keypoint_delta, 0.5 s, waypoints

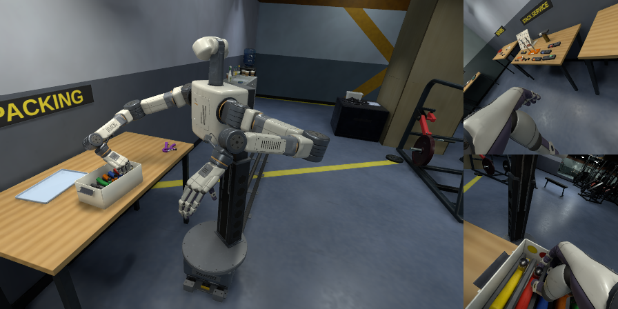R -520 677 1099, 6 95 31, 97 3 -26, 11, tips 15 28 124, 16 66 125, 7 43 71, -10 41 63, -22 41 56. L -68 465 590, 0 100 -1, 76 0 65, 96, tips 15 12 123, 21 -106 124, 4 -106 125, -13 -107 122, -28 -104 102. Base. Camera 767, 3 44 90, 100 -7 0

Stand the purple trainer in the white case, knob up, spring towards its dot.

R506445527507504491498504490t500500500i500500500m500501503r500499503l501499502 L500500500 B500500500
